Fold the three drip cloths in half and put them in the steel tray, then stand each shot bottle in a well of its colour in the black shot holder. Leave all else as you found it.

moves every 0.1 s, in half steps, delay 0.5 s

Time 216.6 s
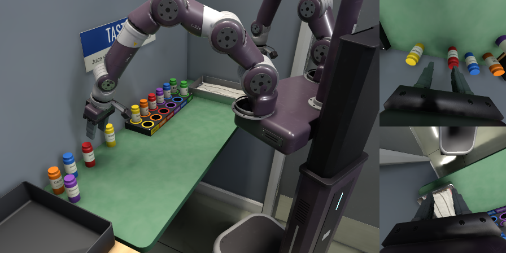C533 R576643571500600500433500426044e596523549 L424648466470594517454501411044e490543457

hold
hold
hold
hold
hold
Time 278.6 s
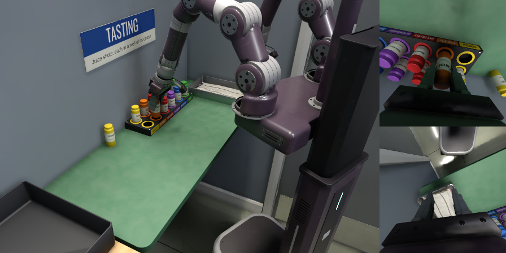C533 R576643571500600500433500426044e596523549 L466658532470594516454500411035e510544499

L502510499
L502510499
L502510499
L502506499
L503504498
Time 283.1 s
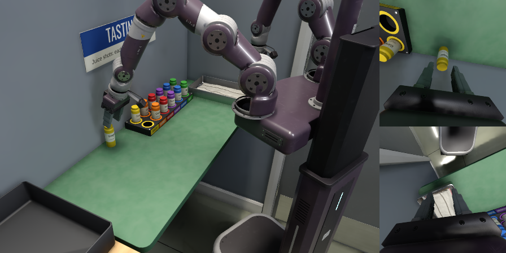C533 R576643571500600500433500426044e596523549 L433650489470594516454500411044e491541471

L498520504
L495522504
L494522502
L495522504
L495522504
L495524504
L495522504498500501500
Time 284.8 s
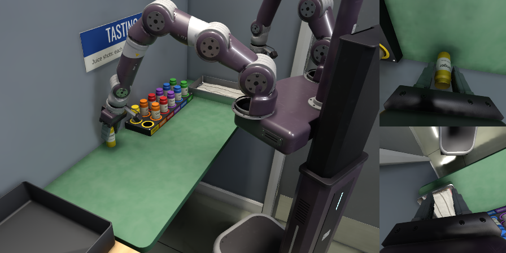C533 R576643571500600500433500426044e596523549 L428666492470594515454500411044e483554474

hold
L503498500501500502495
L503498500
hold
L504498499500500500495
hold
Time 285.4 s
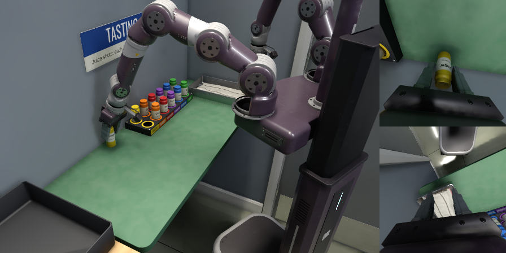C533 R576643571500600500433500426044e596523549 L428666492470594515454500411039e483554474

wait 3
L502496499
L502494499
L503492500
L504492499
L504490499
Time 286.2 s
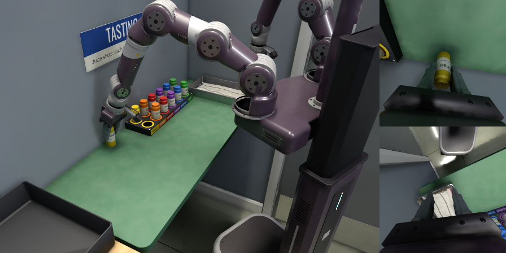C533 R576643571500600500433500426044e596523549 L428666492469594516454500411037e483554474

L502488499
L502488499
L504488499
L504484499
L504480499
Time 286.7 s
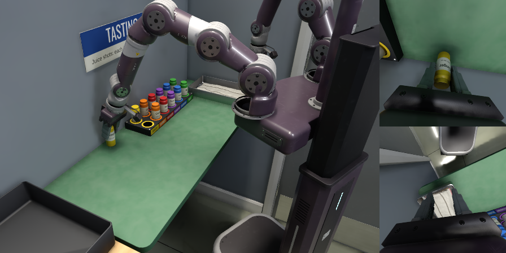C533 R576643571500600500433500426044e596523549 L428665492469594516454500411037e483553474

L506474501
L506470501
L508468501
L512468503
L518470507
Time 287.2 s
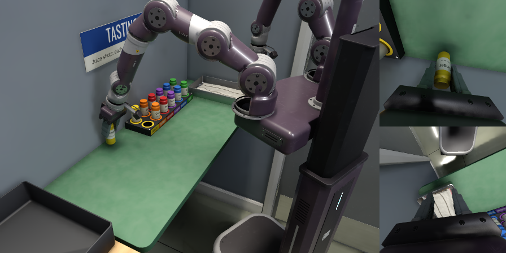C533 R576643571500600500433500426044e596523549 L428662492469594516454500411037e485551474

L522472513
L527474520
L532476523
L535478526
L536482528502500499500
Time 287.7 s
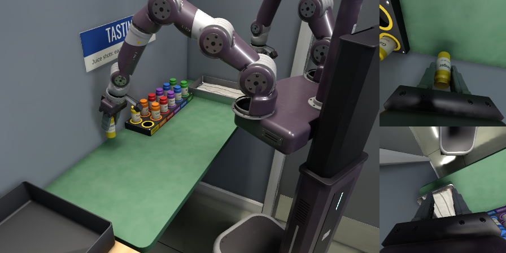C533 R576643571500600500433500426044e596523549 L429655492469594515454500411037e488545474

L536486528
L534490529
L534494529
L533496530
L533498530
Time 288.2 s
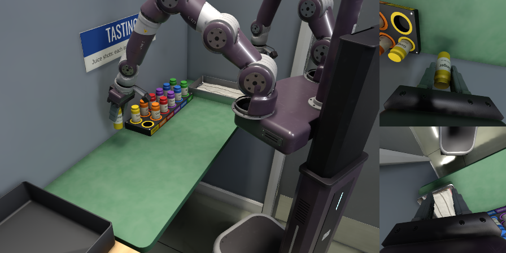C533 R576643571500600500433500426044e596523549 L437649498469594515455499411037e494539477

L533500530502502499500
L533500530
L533502530
L532502529
L532504526
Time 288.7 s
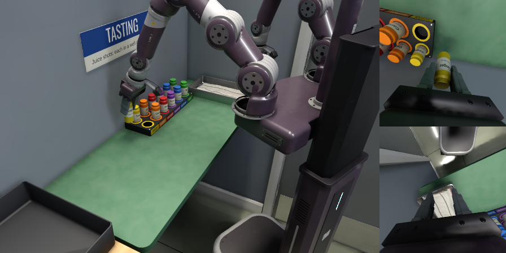C533 R576643571500600500433500426044e596523549 L445647506469594515455500411037e499535482

L534512522500500500500
L532520519
L524524512
L515524504e510528503
L513524498
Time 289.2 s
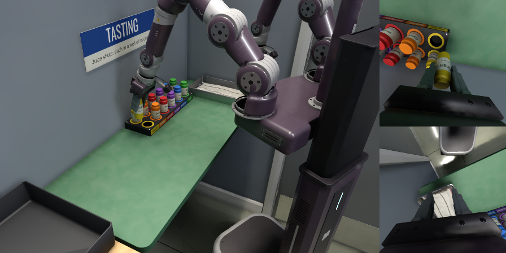C533 R576643571500600500433500426044e596523549 L453648514470594516454501411037e503534487

L508520497
L503512498502500499500
L503506498
hold
L502498499
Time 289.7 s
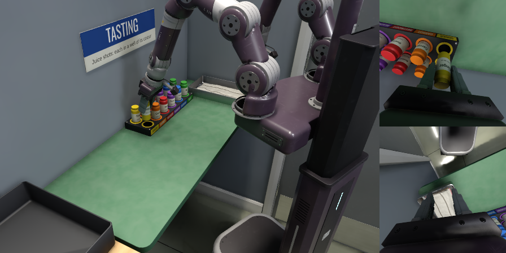C533 R576643571500600500433500426044e596523549 L459653518469594516454500411037e506539489

hold
hold
hold
L502500499
L502502499
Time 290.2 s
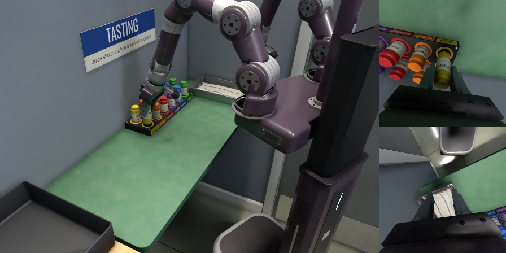C533 R576643571500600500433500426044e596523549 L459657518470594516454501411037e506542490

L502506499
L502508499
L502510499
L503510500
L503510500
L502510499
L503510498
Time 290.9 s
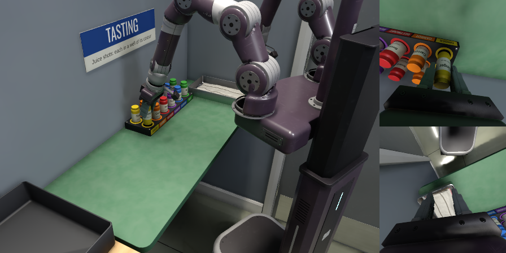C533 R576643571500600500433500426044e596523549 L459658518470594516454500411037e505543490

L502510499
L502510499
L503508498
L502506499
hold
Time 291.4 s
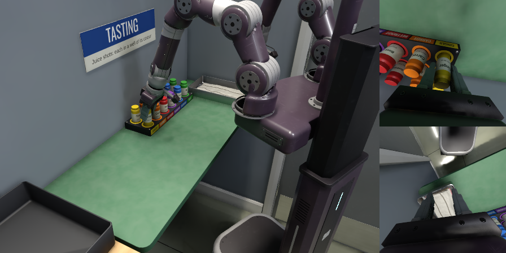C533 R576643571500600500433500426044e596523549 L459661518470594516454500411037e505547490

hold
L503498500
hold
hold
hold
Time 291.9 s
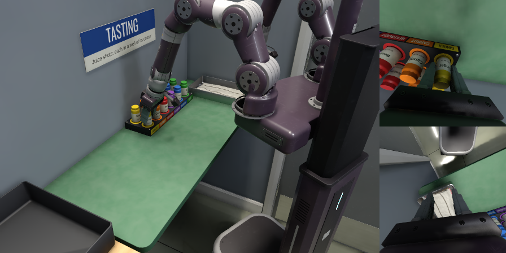C533 R576643571500600500433500426044e596523549 L459664518470594516454500411037e505550490

hold
L500500497
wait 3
L502500499498500501510
L502500499498500501507
hold
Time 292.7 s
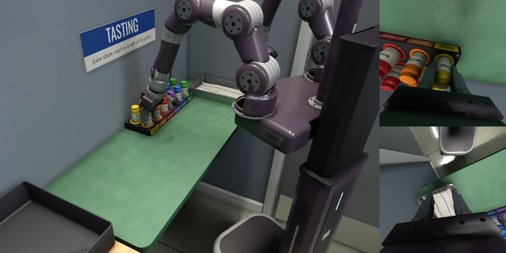C533 R576643571500600500433500426044e596523549 L459665518470594516454500411037e505550490

hold
hold
hold
L502492499
L502484499
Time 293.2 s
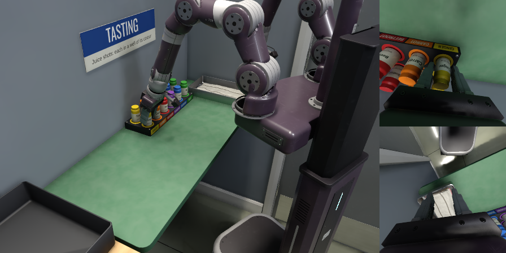C533 R576643571500600500433500426044e596523549 L459665518469594515454500411044e506550490

L503474498
L503466498
L504464499
L506464498
L505464496
L503462498
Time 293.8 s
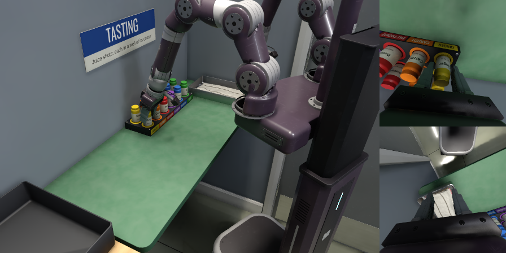C533 R576643571500600500433500426044e596523549 L459663518469594516454500411044e506549490

L503464498
L503466498
L503474498
L504482499
hold
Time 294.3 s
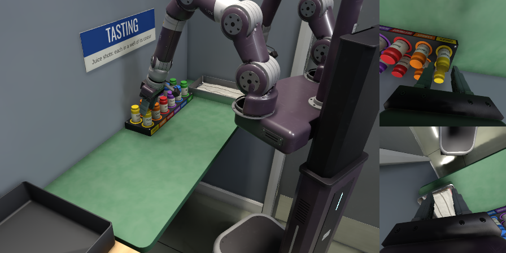C533 R576643571500600500433500426044e596523549 L460653517469594516454500411044e507540489

hold
L502498499
hold
hold
R502498499500500500506 L504490499499500498505
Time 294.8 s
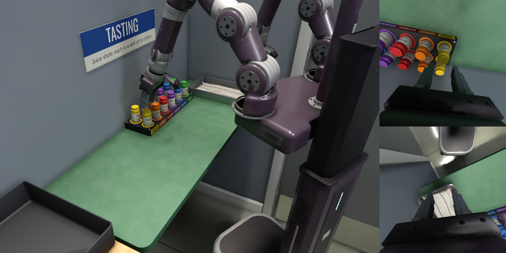C533 R576643571500600500433500426044e596523549 L461646517469594516454500411044e508532488

R502498499500500500516 L511482502498500497516
L522474503495500494500
R502500499500500500510 L532466506494500489511
L543464510493500488500
R503498500500500500508 L548466511493500488509
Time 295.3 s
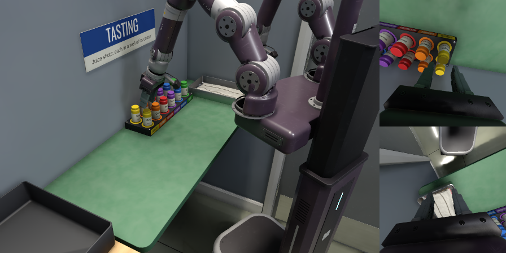C533 R576643571500600500433500426044e596523549 L461646517470594515454500411044e508532488

R503498500 L548470511494500489500
R502498499501500502508 L550474513494500489507
L552478513494500489500
R502498499500500500506 L555480513496500491506
L554484512496500491500
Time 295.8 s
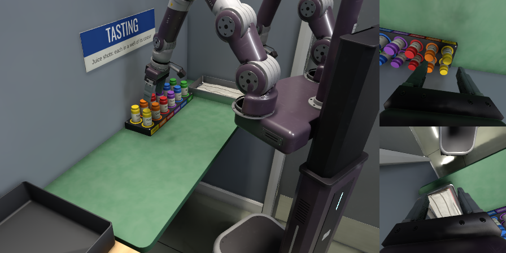C533 R576643571500600500433500426078e596523549 L469638519478597511454500411080e513527488

L551488511497500492500
L538492511498500494500
L526494508
hold
L504500499
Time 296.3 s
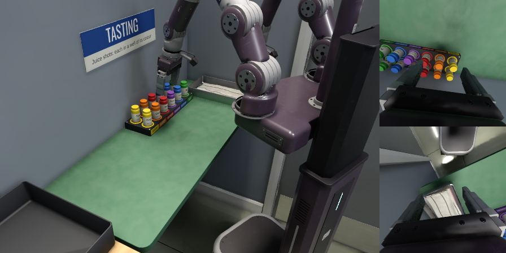C533 R576643571500600500433500426092e596523549 L483632523487599506454500411093e522522488

hold
hold
hold
hold
hold
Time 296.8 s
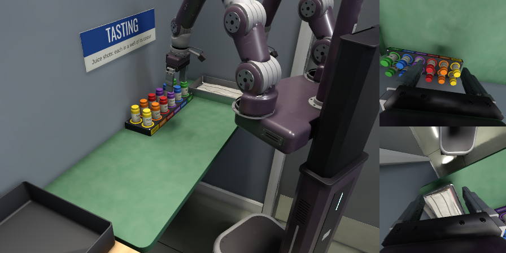C533 R576643571500600500433500426092e596523549 L490630525490599505454500411093e526521489

hold
hold
hold
hold
hold
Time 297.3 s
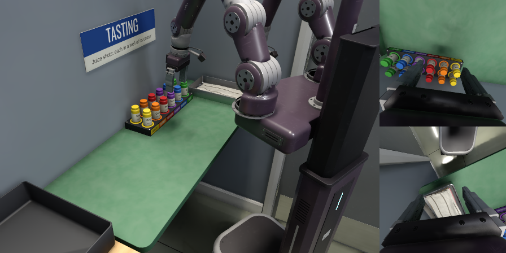C533 R576643571500600500433500426092e596523549 L490631525490599505454500411093e526521489

hold
hold
hold
hold
hold
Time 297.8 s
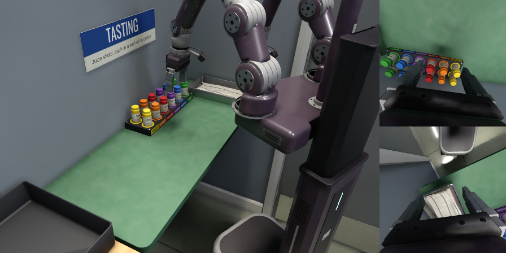C533 R576643571500600500433500426092e596523549 L490631525490599505454500411093e526521489

done
